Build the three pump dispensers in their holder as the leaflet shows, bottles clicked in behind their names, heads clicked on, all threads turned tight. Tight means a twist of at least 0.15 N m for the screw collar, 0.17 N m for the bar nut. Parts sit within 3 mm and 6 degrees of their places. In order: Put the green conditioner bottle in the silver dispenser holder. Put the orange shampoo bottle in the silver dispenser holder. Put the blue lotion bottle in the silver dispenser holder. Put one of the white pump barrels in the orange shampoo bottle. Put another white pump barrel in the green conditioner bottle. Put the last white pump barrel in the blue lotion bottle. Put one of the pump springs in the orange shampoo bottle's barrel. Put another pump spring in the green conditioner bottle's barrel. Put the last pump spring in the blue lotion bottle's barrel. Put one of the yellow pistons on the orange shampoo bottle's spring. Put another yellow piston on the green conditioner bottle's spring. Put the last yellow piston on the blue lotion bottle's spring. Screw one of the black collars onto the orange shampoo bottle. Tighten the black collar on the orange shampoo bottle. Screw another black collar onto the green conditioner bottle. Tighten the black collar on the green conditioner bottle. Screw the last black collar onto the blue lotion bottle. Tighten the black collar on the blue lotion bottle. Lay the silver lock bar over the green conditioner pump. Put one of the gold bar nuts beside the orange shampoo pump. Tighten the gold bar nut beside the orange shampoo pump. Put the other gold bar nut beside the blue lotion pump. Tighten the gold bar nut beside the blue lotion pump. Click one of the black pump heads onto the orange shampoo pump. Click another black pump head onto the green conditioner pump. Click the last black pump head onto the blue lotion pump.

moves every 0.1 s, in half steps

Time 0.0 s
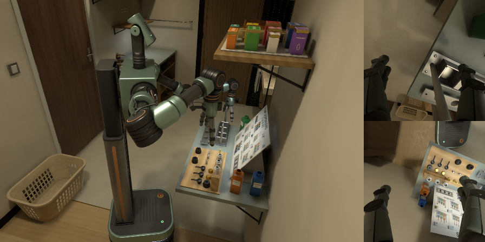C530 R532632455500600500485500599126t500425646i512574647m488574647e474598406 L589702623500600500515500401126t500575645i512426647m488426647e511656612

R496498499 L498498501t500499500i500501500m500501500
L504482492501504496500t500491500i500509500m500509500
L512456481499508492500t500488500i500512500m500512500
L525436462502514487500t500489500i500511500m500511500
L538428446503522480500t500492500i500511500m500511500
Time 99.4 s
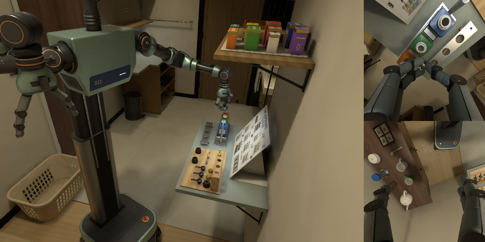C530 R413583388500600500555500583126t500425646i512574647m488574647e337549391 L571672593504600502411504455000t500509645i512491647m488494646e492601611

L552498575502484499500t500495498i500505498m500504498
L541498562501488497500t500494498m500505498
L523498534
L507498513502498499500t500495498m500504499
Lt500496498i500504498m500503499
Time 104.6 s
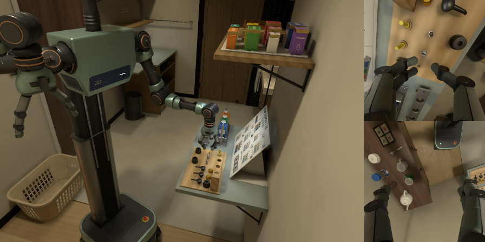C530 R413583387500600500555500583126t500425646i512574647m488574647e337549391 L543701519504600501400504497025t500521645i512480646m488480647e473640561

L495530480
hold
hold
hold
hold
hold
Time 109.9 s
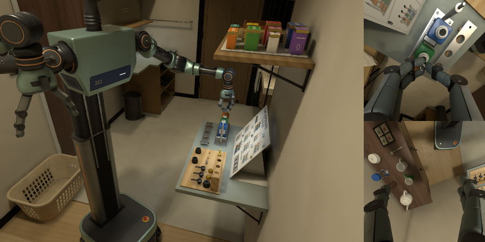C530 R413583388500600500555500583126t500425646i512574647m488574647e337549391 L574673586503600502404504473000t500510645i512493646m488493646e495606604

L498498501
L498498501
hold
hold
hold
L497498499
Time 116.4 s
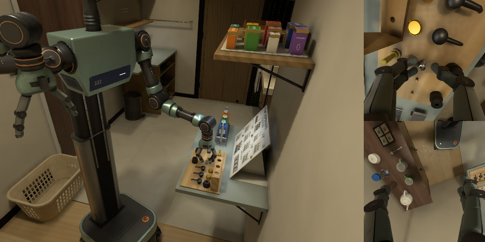C530 R413583388500600500555500583126t500425646i512574647m488574647e337549391 L540711506505600500400505498025t500521646i512480647m488480647e471640547

hold
Lt500495500i500505500m500506500
Lt500495500i500506500m500506500
Lt500495500i500505500m500506500
Lt500495500i500506500m500506500
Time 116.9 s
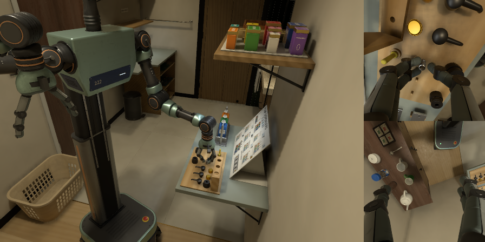C530 R413583388500600500555500583126t500425646i512574647m488574647e337549391 L540711506505600500400505498011t500515646i512486647m488487647e471640547

Lt500495500i500506500m500506500
Lt500495500i500506500m500506500
Lt500499499i500502499m500502499
Lt500496498i500503498m500503498
Lt500494497i500505497m500505497
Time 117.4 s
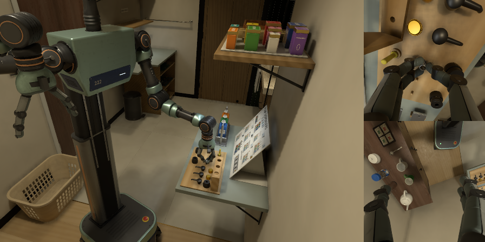C530 R413583388500600500555500583126t500425646i512574647m488574647e337549391 L540711506505600500400505498002t500511646i512491647m488492647e471640547

hold
L499484504t500494497
L501456508
L507436525500498500500
L513430548500496500500
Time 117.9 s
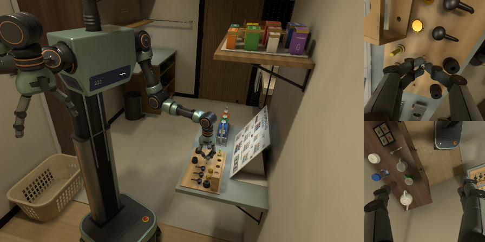C530 R413583387500600500555500583126t500425646i512574647m488574647e337549391 L541704508505600500400505498000t500509645i512492646m488493646e471640550

L519438572500492500500
L524446587498490501500
L527452594498490501500
L524456593501490502500
L527454594501488502500
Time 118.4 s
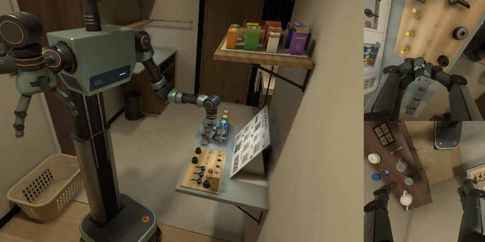C530 R413583388500600500555500583126t500425646i512574647m488574647e337549391 L547690529505600500401505490000t500509645i512492646m488493646e477637572

L526456591500490500500
L530454591500490500500
L532456591500490500500
L537456587500490500500
L543454587500488500500
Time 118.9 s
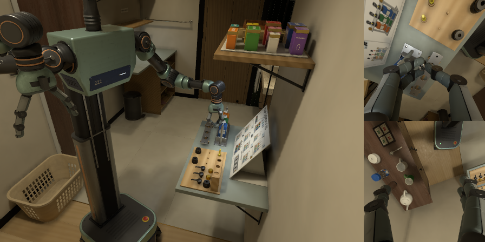C530 R413583388500600500555500583126t500425646i512574647m488574647e337549391 L555678553505600501402505481000t500509645i512492646m488493646e485622595

L552458575500490500500
L559462566500490500500
L556476550500492500500
L542496536
L522508520502498499500
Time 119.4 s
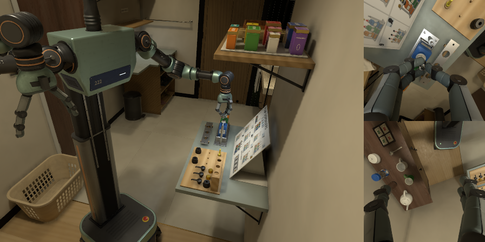C530 R413583388500600500555500583126t500425646i512574647m488574647e337549391 L568671567504600501404504473000t500509645i512492646m488493646e493613599

hold
hold
L496498501499500498500
hold
hold
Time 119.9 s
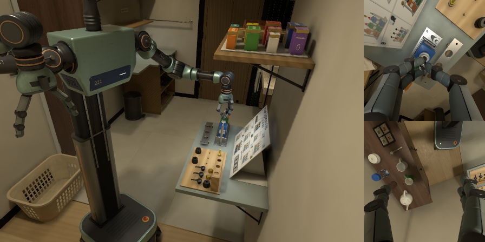C530 R413583388500600500555500583126t500425646i512574647m488574647e337549391 L570672569505600501404505473000t500509645i512492646m488493646e493613598

L498516501
L500532500
L498534501
L498524501
L496512501
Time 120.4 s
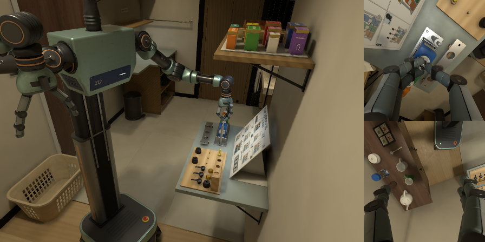C530 R413583388500600500555500583126t500425646i512574647m488574647e337549391 L570679569504600501404505472000t500509645i512492646m488493646e492616596

hold
hold
hold
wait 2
Lt500496499i500503499m500503499
Lt500502500i500497500m500497500
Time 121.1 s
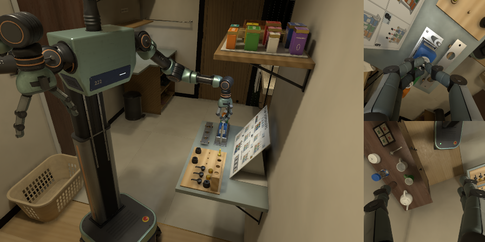C530 R413583388500600500555500583126t500425646i512574647m488574647e337549391 L570679569505600501404505472000t500509645i512492646m488493646e492616596

Lt500509500i500491500m500490500
Lt500510500i500490500m500488500
Lt500509501i500490501m500489501
hold
Lt500502500i500498500m500498500
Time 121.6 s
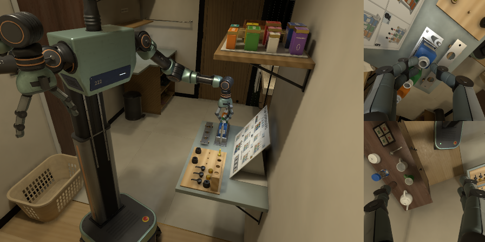C530 R413583388500600500555500583126t500425646i512574647m488574647e337549391 L570680569505600501404505472022t500520645i512481647m488481647e492616596

hold
L497484499
L498460494
L495448480
L488452460
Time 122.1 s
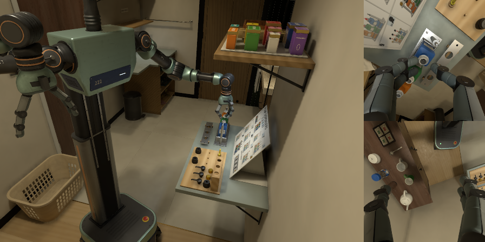C530 R413583388500600500555500583126t500425646i512574647m488574647e337549391 L570673567505600501404505473023t500520645i512481646m488481646e493614597

L481472435497500499500
L478492414
L476514407497500499500
L477536411497500499500
L480552420497500497500
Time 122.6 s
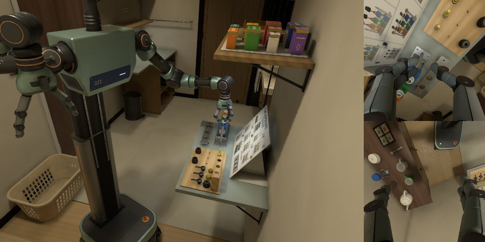C530 R413583388500600500555500583126t500425646i512574647m488574647e337549391 L565672548506600500404505472023t500520645i512481646m488481646e492624584

L480566426
L482574436499502496500
L485580446497502497500
L488578460
L491570475
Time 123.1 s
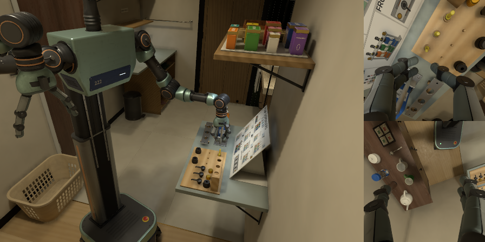C530 R413583388500600500555500583126t500425646i512574647m488574647e337549391 L561693530508600498404507473023t500520645i512481646m488481646e485633568

L496548489
L497524499
L499502503499500498500
hold
L499498503
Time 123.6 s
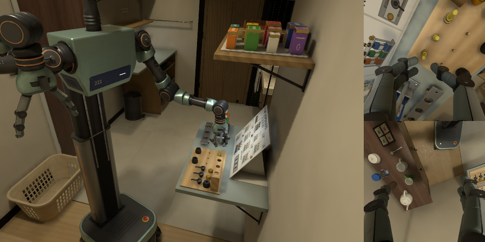C530 R413583388500600500555500583126t500425646i512574647m488574647e337549391 L560700528508600497404507473023t500520645i512481646m488481646e484634565

L500508500
L502526499
L504536499
L502534499
L500524500
